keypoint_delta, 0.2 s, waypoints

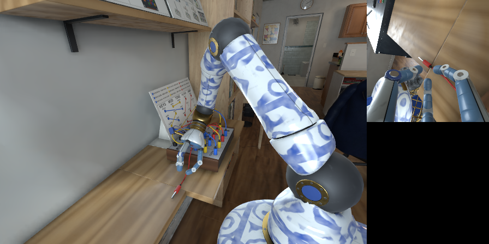R -17 402 520, -38 70 -61, 37 72 59, 26, tips 0 -21 147, 18 11 146, -18 10 147. Base. Camera 459, -2 39 92, 100 4 0

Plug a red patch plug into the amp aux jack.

R501502500498499498501505504t500501500i500500500m500500500 B500500500
